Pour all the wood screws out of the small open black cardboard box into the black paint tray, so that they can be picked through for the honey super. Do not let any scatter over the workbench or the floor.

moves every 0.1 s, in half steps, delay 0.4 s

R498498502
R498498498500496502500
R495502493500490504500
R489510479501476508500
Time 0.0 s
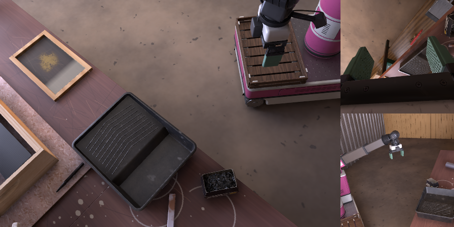C562 R546660376501600501504501400094e560620394

R482518466501462512500
R478524454502452516500
R476528449504446520500
R475530447507442521500
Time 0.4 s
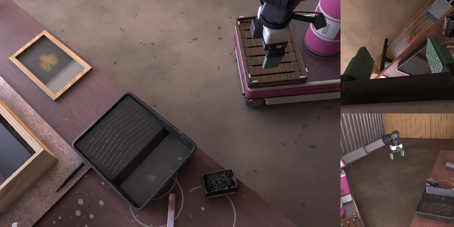C562 R545660375499600501509501400094e560621393

R476528449509442521500
R476530449510442519500
R476530449512442519500
R476530451515444520500
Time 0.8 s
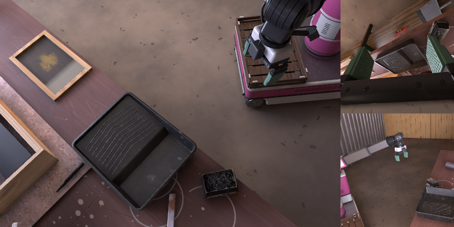C562 R540666365486599501543507410094e561626384

R478530452517444520500
R478530452519444520500
R478528452521446520500
R478530454522446519500
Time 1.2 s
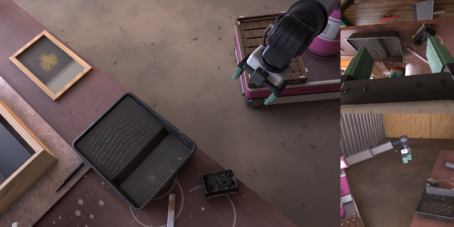C562 R535673354473596500574521436094e563633374

R478530454524446519500
R480530454524446519500
R480532454526448519500
R481532456529450521500
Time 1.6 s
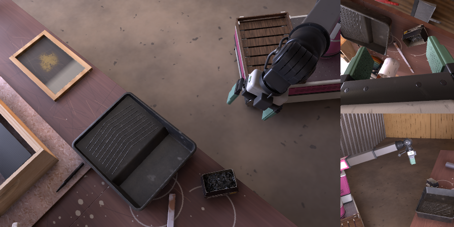C562 R531680343459591500588539473094e564641365

R481530456531450520500
R481532458530450518500
R481532458532452518500
R481534458533452520500
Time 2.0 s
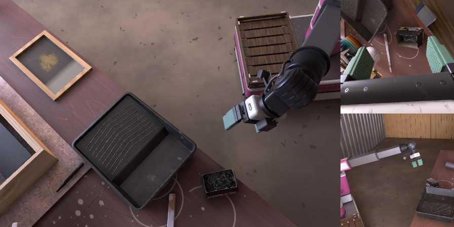C562 R527687334448585498584552516094e566650356

R481536458535452520500
R481534462537454520500
R484534464537456520500
R484538466537456520500
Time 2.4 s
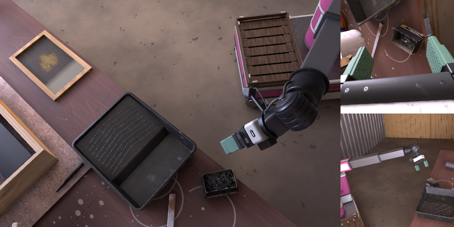C562 R523695324437578497564554555094e566659348

R484538468539456520500
R484542470541458519500
R484542472541460519500
R487540479536464518500
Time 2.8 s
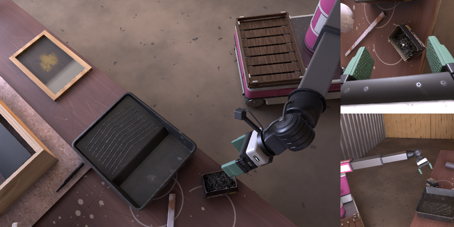C562 R519703316429570493533542585094e567670341

R490536487532468516500
R493526493526476513500
R496516497517486508500
R498508500508494503500
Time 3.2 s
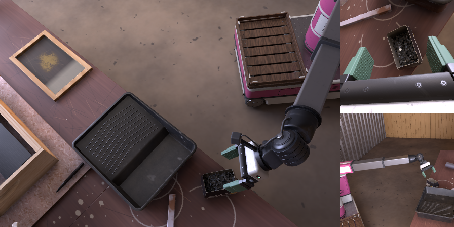C562 R516712309422562490501517599094e567682336

hold
R498496502500498500500
hold
hold
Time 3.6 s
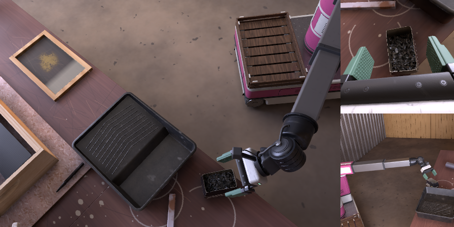C562 R515718308419557488485500599094e567690335

R498506502
R494522503
R493540505
R495556505
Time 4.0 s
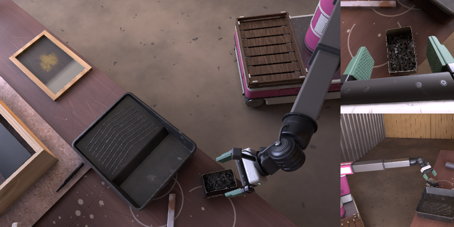C562 R515718308419557487484499599094e567691336

R498558502
R498550500
R500532502
R500520502
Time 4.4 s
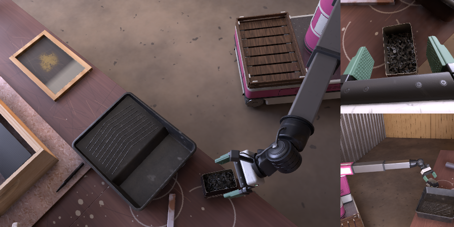C562 R514724308419557487484500599094e566695336

R500510502
hold
hold
R500496502500500500471
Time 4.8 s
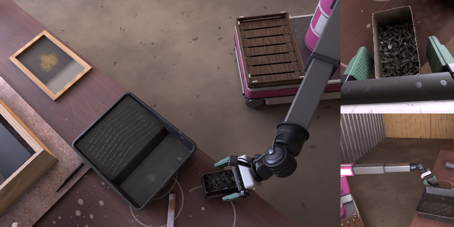C562 R514734308419557487484500599094e566705336

hold
hold
R498496502
hold
hold
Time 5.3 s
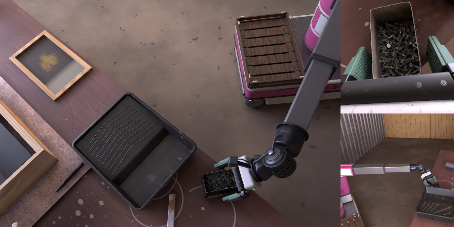C562 R514735308419557487484500599094e566706336

R498494502
R498484502500500500504
R498470502
R500448500
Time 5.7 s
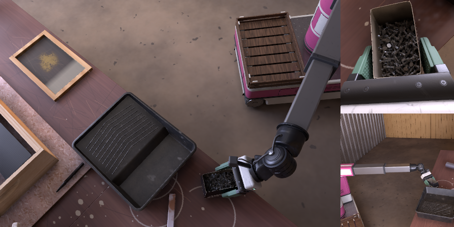C562 R514735308419557487484500599072e566706336

R502430500
R502422502
R500424502498500502500
R498444502
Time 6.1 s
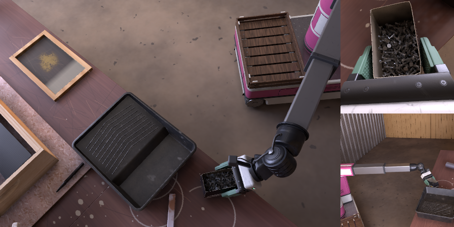C562 R513733308419558487484499599072e566704336

R500462502
R500480502
hold
hold
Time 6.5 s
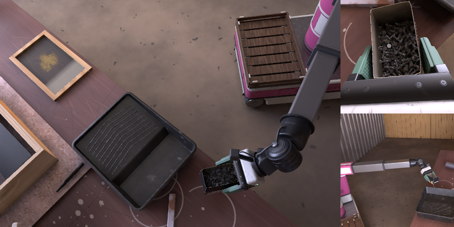C562 R514719308419558487484500599072e566692336

hold
hold
hold
R500492504
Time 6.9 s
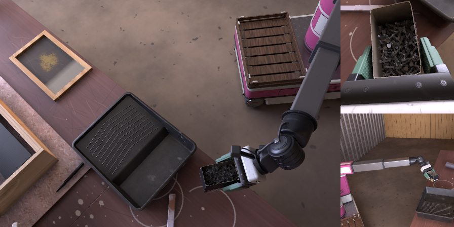C562 R514715308419557487484500599072e566688336

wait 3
R494492503500504500500
R486490504500508500500
R474490503500516502500
R464490504500522502500
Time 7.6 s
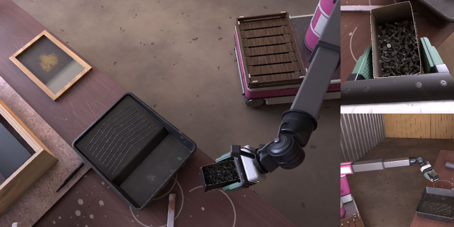C562 R514715308419557487484500599072e566688336

R450488506498530500500
R441486509498538498500
R434486508499542494500
R434484508499540488500
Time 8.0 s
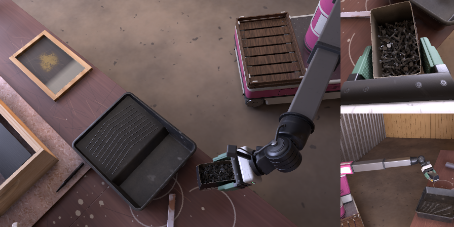C562 R510714309418557494492500600072e564687334

R434482508494540481500
R434480506491542477500
R430484506489542473500
R430488506486540471500
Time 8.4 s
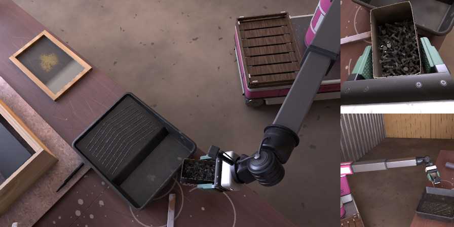C562 R498712310421560516519500598072e552685325

R432494506483536474500
R438498505481532476500
R454500506481524476500
R466498506483518478500
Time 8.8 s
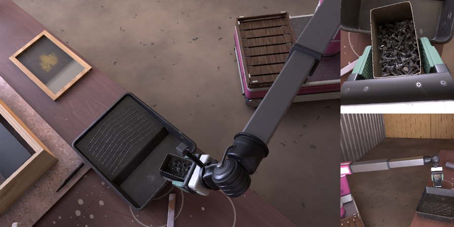C562 R484710311441574532548500588072e530677317

R482498504481510480500
R488500503479504478500
R496500502479502476500
R496498502479500478500
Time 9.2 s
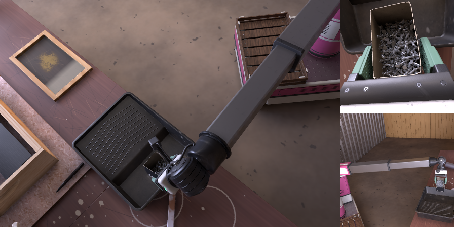C562 R472711312464588531565500576072e508671316

R497496504479500478500
R497496506479500476500
R495496507479500476500
R493494507477500479500
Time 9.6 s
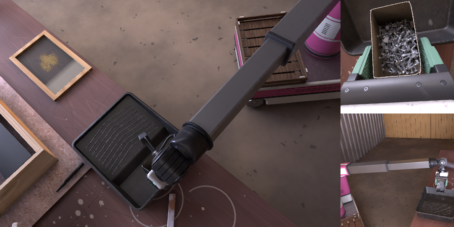C562 R470713312480596519568500573072e497668321

R493492509477500479500
R495492507479500476500
R493492509479498476500
R489492509479500476500
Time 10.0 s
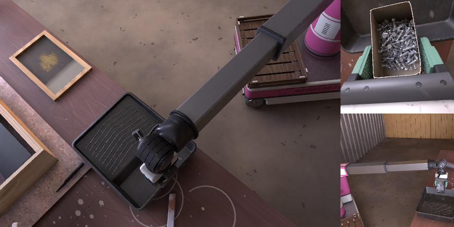C562 R469713313496600504568500573072e489667328

R491490511477500477500
R491490511477500477500
R490488513479500476500
R489488511479500476500
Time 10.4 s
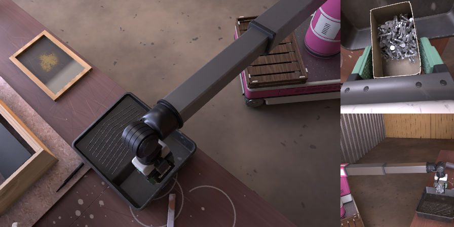C562 R468713314513598488568500574072e480667337

R487488512477500477500
R488486514477500477500
R488486514479500476500
R488486514479500476500
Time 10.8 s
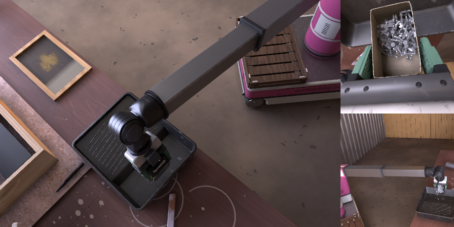C562 R466712316530591473568500573072e471669345

R486488514477500477500
R488488514477500477500
R488486514477500477500
R486484516479500476500
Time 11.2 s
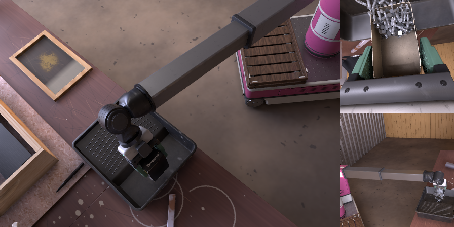C562 R464710318545579459568500573072e462673353

R486482516479498476500
R488480514477498477500
R488480514477500477500
R486480514477502477500
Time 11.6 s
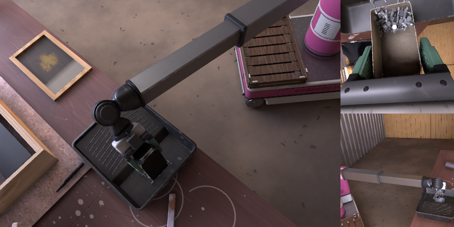C562 R461709321557563447568500573072e454678361

R488480514479500478500
R489478511481500480500
R493480509488500485500
R495484507493500491500
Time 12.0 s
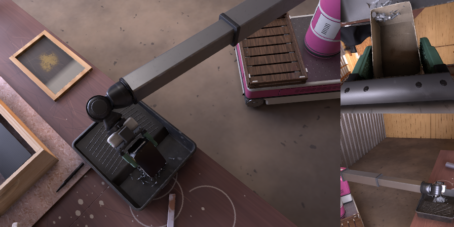C562 R459705323566544439568500574072e447684367

R498490504495500495500
hold
hold
hold
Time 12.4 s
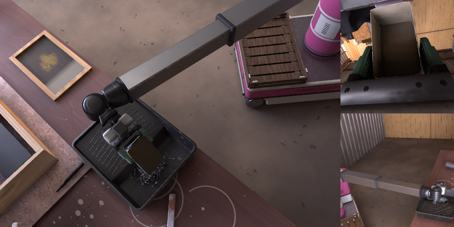C562 R456702325570529435568500573072e443689371

hold
R500494502502500504500
R500494502509500509500
R502494500518500518500
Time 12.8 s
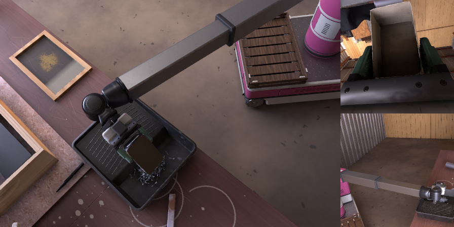C562 R456702325571526434568500573072e442690371

R502494500525500527500
R504494498530500535500
R504496498535500540500
R508496497537498542500
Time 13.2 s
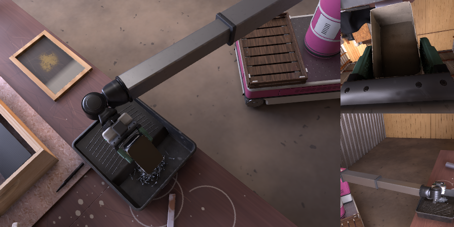C562 R456702325569533436568499573072e443688371

R510494499537496542500
R519496494537492542500
R531492488535488542500
R544492485535482542500
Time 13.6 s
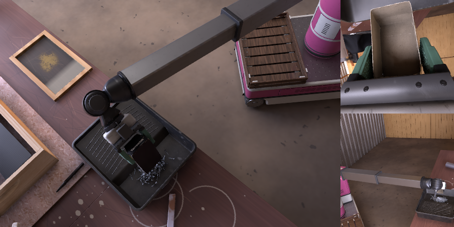C562 R457702324557563447568500573072e448675366

R554490483534476544500
R564488480530472547500
R568486480528468549500
R572488477526466549500
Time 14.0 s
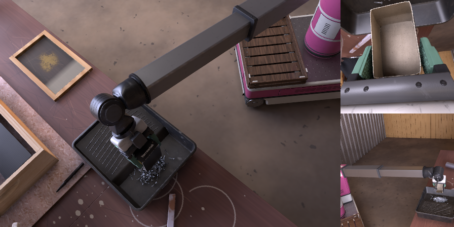C562 R462702322536589471563500578072e461663354

R572490479524466551500
R570496479520468552500
R570500479517468554500
R568510480513468555500
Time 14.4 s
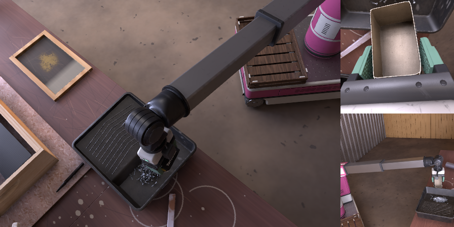C562 R475700318506600497545500589072e485656339

R568520482509468555500
R566538482507468556500
R566552480503468556500
R560568481500470552500
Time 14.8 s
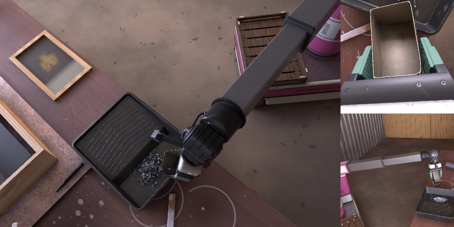C562 R489701313468594507522500597072e516657330

R552580484497474545500
R541580489498478532500
R531574492496484521500
R516560498497492510500
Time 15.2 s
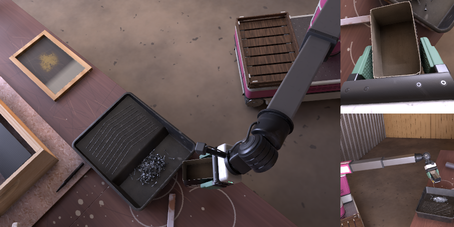C562 R503710309433574499499500600072e546673330

R508548499498496504500
R504530500
R502522502
R500512502
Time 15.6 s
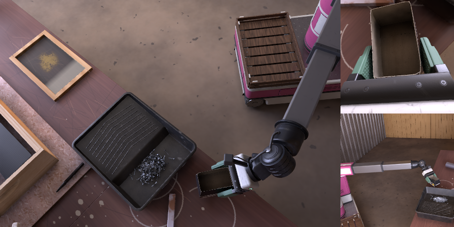C562 R511727306419558488485500599072e562697334

hold
hold
R500498502500500500522
hold
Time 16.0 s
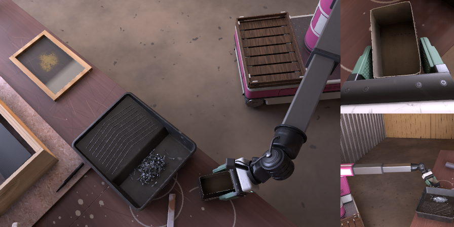C562 R512734306419557487484500599072e564705334

hold
hold
R498494500
R498484500
R500468502498500500500
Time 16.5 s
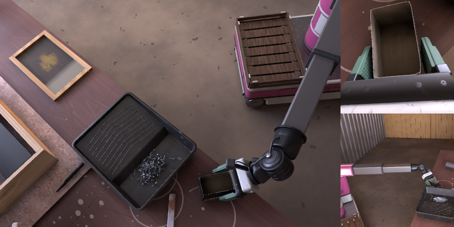C562 R512735306419557487484500599090e564706334

R502442504494500503500
R504420503493500505500
R508404501493498505500
R512400503493498505500
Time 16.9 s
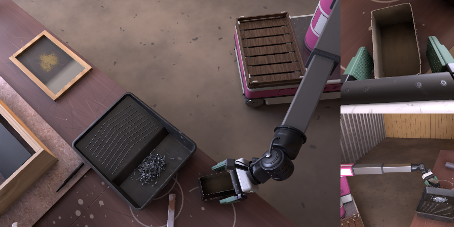C562 R511734306419557487484500599094e564705334

R517404504493498505500
R519410504493500505500
R516432502494500503500
R510454503496500502500
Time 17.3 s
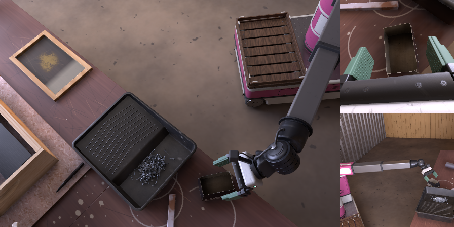C562 R512719306418554484484504599094e565693335

R502478504
hold
hold
hold
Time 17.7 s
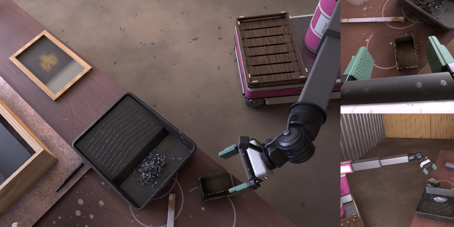C562 R516702307416551481483508598094e570679337

hold
R500496502
hold
hold
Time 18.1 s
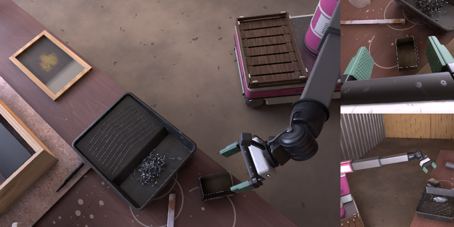C562 R517699307416550481483509598094e570677338

hold
hold
hold
hold
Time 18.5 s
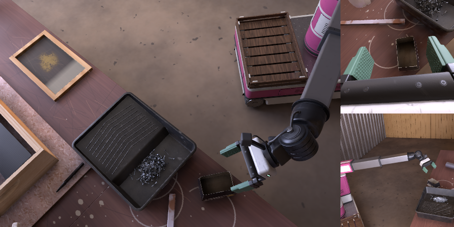C562 R517699307416550481483509598094e570677338

hold
hold
hold
hold
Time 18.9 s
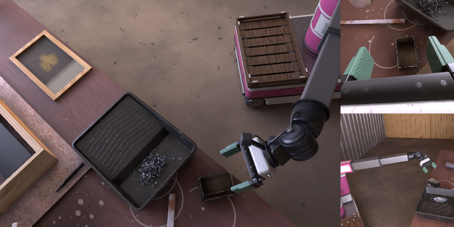C562 R517699307416550481483509598094e570677338

done
